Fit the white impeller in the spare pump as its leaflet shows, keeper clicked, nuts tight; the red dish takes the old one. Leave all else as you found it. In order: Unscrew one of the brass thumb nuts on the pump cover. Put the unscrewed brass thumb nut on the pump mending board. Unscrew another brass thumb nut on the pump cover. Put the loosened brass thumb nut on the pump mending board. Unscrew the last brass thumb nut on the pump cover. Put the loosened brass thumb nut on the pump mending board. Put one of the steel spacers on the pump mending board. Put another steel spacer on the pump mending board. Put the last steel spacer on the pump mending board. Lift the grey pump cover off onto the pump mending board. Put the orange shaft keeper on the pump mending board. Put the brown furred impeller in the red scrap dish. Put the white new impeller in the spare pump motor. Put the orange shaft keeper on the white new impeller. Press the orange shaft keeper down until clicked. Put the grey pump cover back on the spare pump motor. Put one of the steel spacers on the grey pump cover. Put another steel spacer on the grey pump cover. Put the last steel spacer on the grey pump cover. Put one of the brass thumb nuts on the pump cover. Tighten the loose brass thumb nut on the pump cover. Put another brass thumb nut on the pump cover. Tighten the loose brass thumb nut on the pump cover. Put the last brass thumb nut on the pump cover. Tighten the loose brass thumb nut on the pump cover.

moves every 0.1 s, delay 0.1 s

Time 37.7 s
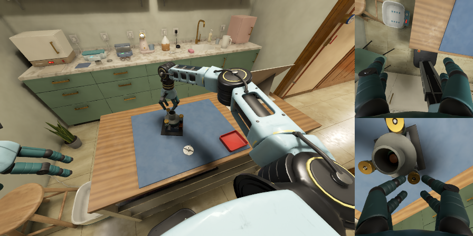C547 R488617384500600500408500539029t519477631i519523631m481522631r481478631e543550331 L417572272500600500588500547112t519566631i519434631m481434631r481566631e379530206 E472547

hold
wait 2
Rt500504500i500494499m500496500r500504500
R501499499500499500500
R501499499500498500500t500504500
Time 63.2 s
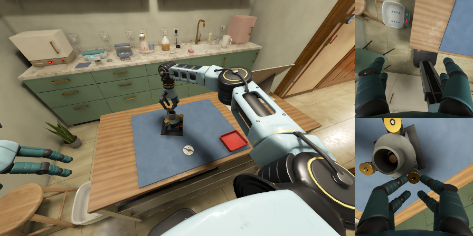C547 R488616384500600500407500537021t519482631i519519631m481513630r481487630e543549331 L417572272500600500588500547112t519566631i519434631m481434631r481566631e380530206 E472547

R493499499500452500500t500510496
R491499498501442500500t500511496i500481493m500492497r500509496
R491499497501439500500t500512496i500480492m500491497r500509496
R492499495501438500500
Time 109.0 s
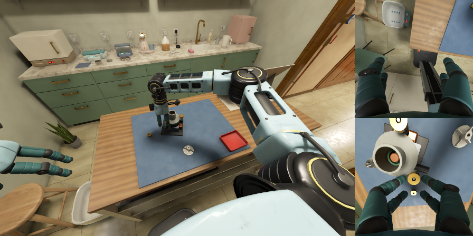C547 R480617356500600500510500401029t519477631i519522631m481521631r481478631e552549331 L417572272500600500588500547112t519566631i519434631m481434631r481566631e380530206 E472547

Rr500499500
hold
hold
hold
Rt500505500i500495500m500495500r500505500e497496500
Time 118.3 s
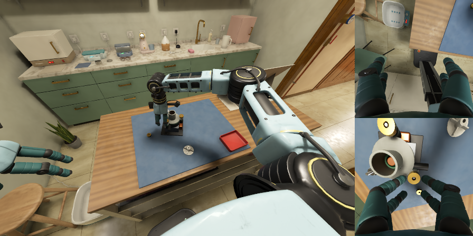C547 R480616356500600501503501400026t519479631i519521631m481520631r481479631e551548331 L417572272500600500588500547112t519566631i519434631m481434631r481566631e380530206 E472547

Rt500499500i500496500m500495500r500504500
R501500499500498500500i500496500r500504500
R501500498500494500500t500501500i500499500m500499500r500500501
R502500495500477500500t500505499i500494498m500494498r500505498
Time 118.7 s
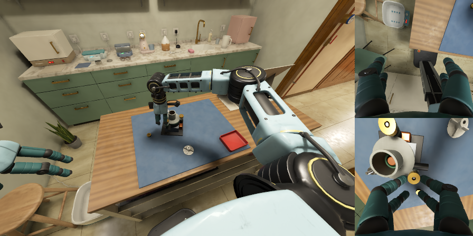C547 R480616356500600501505501400023t519479631i519518631m481515631r481483631e551548331 L417572272500600500588500547112t519566631i519434631m481434631r481566631e380530206 E472547

R503499493500458500500t500507498i500492497m500492497r500507497
R505499491500443500500e504499500
R507499491500437500500t500506498i500490497m500494497r500506498e508498499
R509499492500436500500t500507498i500488496m500495498r500505498
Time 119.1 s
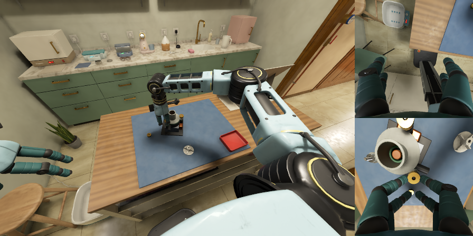C547 R481616354500600500550500413020t519482630i519518631m481509629r481489628e553548331 L417572272500600500588500547112t519566631i519434631m481434631r481566631e380530206 E472547

R510499494500435500500t500508498i500486495m500494497r500506498
R510499496500435500500t500509497i500484494m500494497r500506497
R511499498500435500500t500509497i500482493m500493497r500507497
R511499500500435500500t500510496i500481492m500493496r500508496
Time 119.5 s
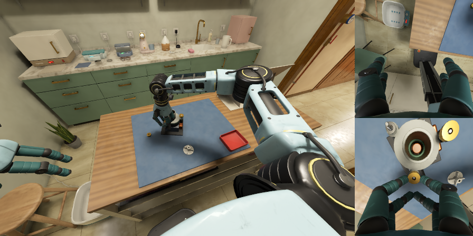C547 R483616352500600500596500471019t519484630i519518631m481505627r481492627e557548331 L417571272500600500588500547112t519566631i519434631m481434631r481566631e380530207 E472547

R510499502500438500500e508499499
R507499502500455500500
hold
hold
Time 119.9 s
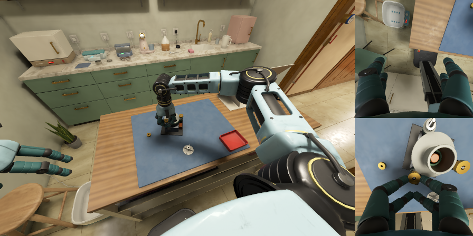C547 R486616352500600499594500533018t519484630i519518631m481505627r481493627e558549331 L416572272500600500588500547112t519566631i519434631m481434631r481566631e379530207 E472547

hold
R499499501
hold
Rt500504499i500490497m500497499r500504499
R499499501501501501500t500501500i500501500m500499500r500499500
R497499501501513501500t500498500i500502500m500502500r500498500
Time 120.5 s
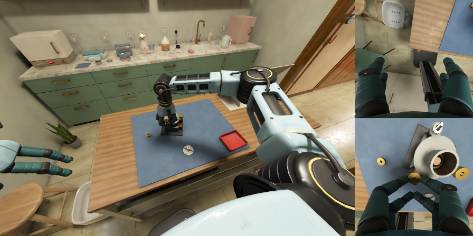C547 R486616352500600499593500537020t518483630i519519631m481505627r481492627e558549331 L416572272500600500588500547112t519566631i519434631m481434631r481566631e379530207 E472547

R494499500500533501500t500496500i500504500m500504500r500496500
R492500499500552500500t500496500m500504500
R491500499500562500500r500497500
R491500500500565500500t500499500m500507501r500495501
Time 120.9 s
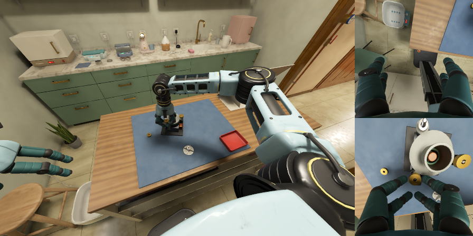C547 R484616352500600500600500490028t518479630i519523631m481509627r481489627e557549330 L417572272500600500588500547112t519566631i519434631m481434631r481566631e380530206 E472547

R491499503500565500500t500499500i500499500m500509502r500493502e487497501
R492499504500566500500i500499500m500510503r500492503
R493499507500566500500t500499501m500508503r500493503
R494499508500566500500m500506502r500495502
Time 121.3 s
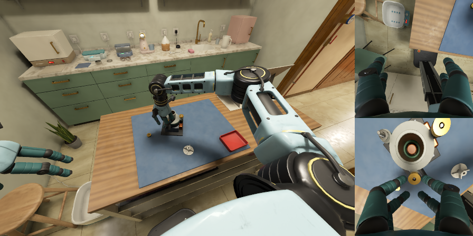C547 R481617354500600500565500424028t518478631i519522631m481518630r481481630e553548331 L417572272500600500588500547112t519566631i519434631m481434631r481566631e380530206 E472547

R496499509500566500500r500496501
R498499507500554500500t500499500
R500500504501534500500
hold
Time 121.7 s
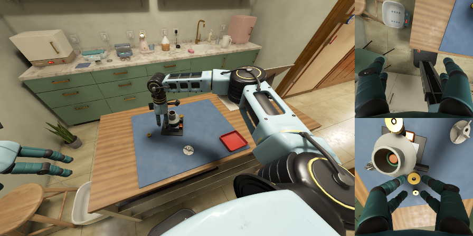C547 R480617356500600500507500400029t518477631i519522631m481522631r481478631e551549331 L417572272500600500588500547112t519566631i519434631m481434631r481566631e380530206 E472547

Rm500501500
hold
hold
Rt500505500i500495500m500496500r500505500
R500499499500499501500
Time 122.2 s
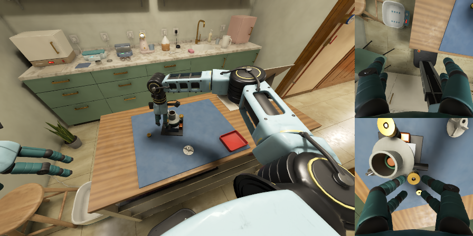C547 R480617356500600501503501400028t518478631i519522631m481522631r481478631e551548331 L417572272500600500588500547112t519566631i519434631m481434631r481566631e380530206 E472547

R501499499500498501500t500505500i500495500
R501499498t500505500i500495500m500496500r500505500
R501499498500498500500t500500499i500500499m500496500
R501499498500494500500t500503499i500496499m500498500r500502499
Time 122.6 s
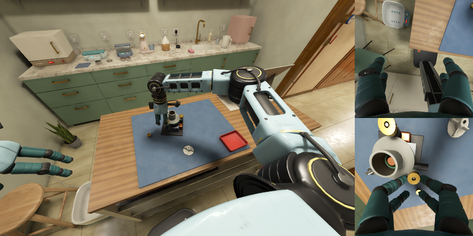C547 R480617356500600501505501400021t518481632i519518631m481517631r481484631e552548331 L417572272500600500588500547112t519566631i519434631m481434631r481566631e379530206 E472547

R501500495500477500500t500508497i500489496m500492497r500508497
R503499492500458500500t500513495i500482493m500486493r500515493
R504499491500443500500t500514495i500480492m500484493r500516493
R506499490500437500500t500514495i500480492e504499500
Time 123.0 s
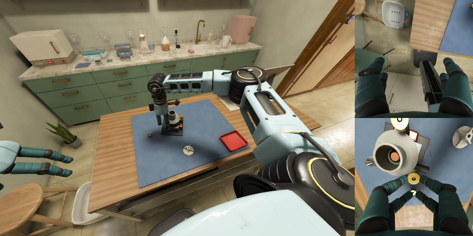C547 R480617354499600500542500409018t519483631i519517631m481507627r481494627e553549331 L417572272500600500588500547112t519566631i519434631m481434631r481566631e380530206 E472547

R508499492500436500500e508497499
R509499493501435500500
R510499495501435500500m500493497
R511499497501435500500
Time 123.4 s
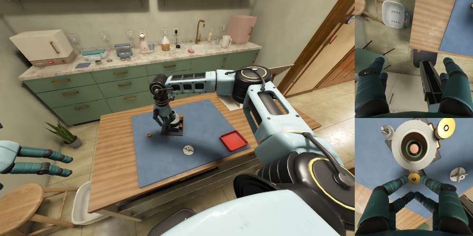C547 R483616352499600500593501462018t519484630i519518631m481506627r481495627e556548331 L417572272500600500588500547112t519566631i519434631m481434631r481566631e380530206 E472547

R511499499500435500500
R510499501500438500500
R507499501500456500500
R504499501500476500500
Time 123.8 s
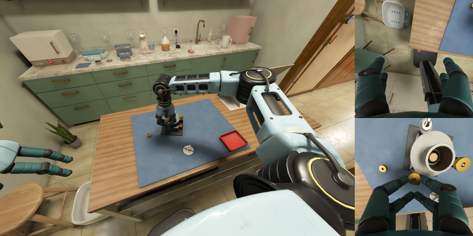C547 R486616352500600500595500530018t518484630i519518631m481506627r481495627e559549330 L417572272500600500588500547112t519566631i519434631m481434631r481566631e379530207 E472547

hold
R500499500
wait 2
Rt500506498i500489496m500496498r500504498
R499499500500505500500t500501500i500501500m500501500r500501500
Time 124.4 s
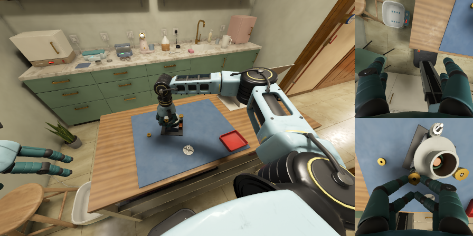C547 R486616352500600499593500537018t518484630i519518631m481507627r481494627e559549330 L417572272500600500588500547112t519566631i519434631m481434631r481566631e379530207 E472547

R496499499500523500500t500498500i500502500m500502500r500498500
R493499499500543500500t500496500i500504500m500504500r500496500
R491500499500558500500t500495500i500504500m500504500r500495500e490497501
R490500500500564500500t500497500e488496501
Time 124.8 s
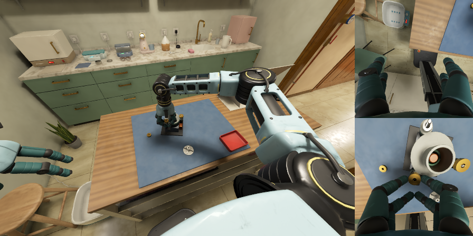C547 R485616352500600499600500500026t518480631i519522631m481510627r481491627e557549330 L417572272500600500588500547112t519566631i519434631m481434631r481566631e380530206 E472547

R490499501500566500500
R491499503500566500500i500500499m500505502r500493502
R492499506501566500500t500499500i500499500m500508503r500491503
R494499507501566500500m500509503r500491503
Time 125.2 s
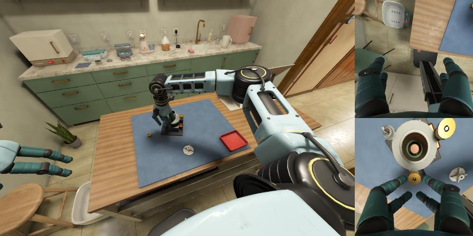C547 R481616353500600500572500431028t518479631i519523631m481515628r481485628e554548331 L417572272500600500588500547112t519566631i519434631m481434631r481566631e380530206 E472547

R496500508500566500500r500493502
R497499508500562501500m500505501
R499499506500545501500m500503501r500497501
hold
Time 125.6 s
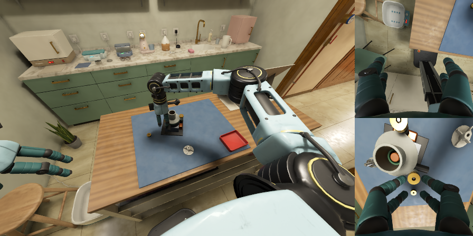C547 R480616356500600500510500401029t518478631i519522631m481521630r481479630e552548331 L417572272500600500588500547112t519566631i519434631m481434631r481566631e380530206 E472547

hold
hold
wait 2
Rt500504500i500494499m500495500r500505500
R501500499500499500500
